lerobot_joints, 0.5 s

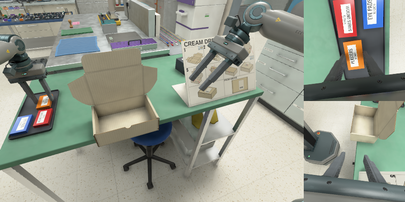R joints 105 72 -90 103 -50 82 -58, 526 -334 180, -1 61 -79, 100 2 0, 59. L joints 94 23 -95 43 -85 90 -158, 809 296 32, 0 0 -100, -4 100 0, 54. Torso joints 604. Base. Camera 137 -27 488, 72 -23 -65, -31 -95 0
{"right_j1.pos": 104.6, "right_j2.pos": 72.0, "right_j3.pos": -90.1, "right_j4.pos": 103.0, "right_j5.pos": -50.3, "right_j6.pos": 82.1, "right_j7.pos": -58.3, "right_grip.pos": 46, "left_j1.pos": 93.5, "left_j2.pos": 23.2, "left_j3.pos": -94.9, "left_j4.pos": 42.8, "left_j5.pos": -85.3, "left_j6.pos": 89.9, "left_j7.pos": -158.2, "left_grip.pos": 42, "t1.pos": 604.3, "forward.pos": 0.0, "left.pos": 0.0, "turn_left.pos": 0.0}

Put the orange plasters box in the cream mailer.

{"right_j1.pos": 104.6, "right_j2.pos": 72.0, "right_j3.pos": -90.1, "right_j4.pos": 103.0, "right_j5.pos": -50.3, "right_j6.pos": 82.1, "right_j7.pos": -58.3, "right_grip.pos": 46, "left_j1.pos": 99.1, "left_j2.pos": 35.4, "left_j3.pos": -93.2, "left_j4.pos": 75.0, "left_j5.pos": -83.3, "left_j6.pos": 93.6, "left_j7.pos": -138.6, "left_grip.pos": 40, "t1.pos": 604.3, "forward.pos": 0.0, "left.pos": -0.1, "turn_left.pos": 0.0}
